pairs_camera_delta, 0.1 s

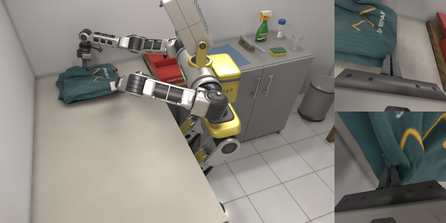R -501 -264 1600, -22 77 60, 39 64 -67, 7. L -267 -148 1481, -25 -8 97, 95 -21 23, 3. Base. Camera 1748, -1 -73 -68

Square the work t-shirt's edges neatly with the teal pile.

R: position x=+0 y=-1 z=+1 rotation rx=+0.2 ry=-0.1 rz=+0.2 grip=+1 | L: position x=+0 y=-1 z=+1 rotation rx=-0.5 ry=+0.1 rz=-0.6 grip=-2 | base forward=+0 left=+0 turn_left=+0.0
